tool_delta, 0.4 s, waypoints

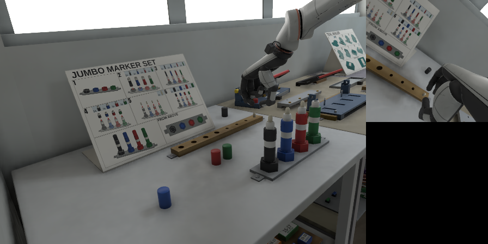R 241 256 852, 1 100 -2, -58 3 82, 11, tips 24 44 154, 25 90 156, 9 62 105, -14 57 94, -30 56 84. Base. Camera 1167, -3 32 95, 100 10 0

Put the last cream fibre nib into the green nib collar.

R491521514498499500499t500500500i500500500m500500499r500500500l500500500 B500500500
